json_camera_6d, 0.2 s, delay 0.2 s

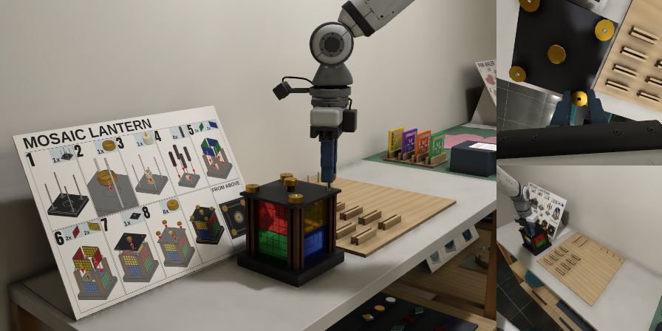R 142 14 972, 2 97 24, 30 -24 92, 22. Camera 423, -2 -97 -24
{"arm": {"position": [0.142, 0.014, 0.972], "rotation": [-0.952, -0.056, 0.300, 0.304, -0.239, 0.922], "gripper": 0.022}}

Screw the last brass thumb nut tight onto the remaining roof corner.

{"arm": {"position": [0.142, 0.019, 0.973], "rotation": [-0.952, -0.057, 0.300, 0.304, -0.239, 0.922], "gripper": 0.012}}
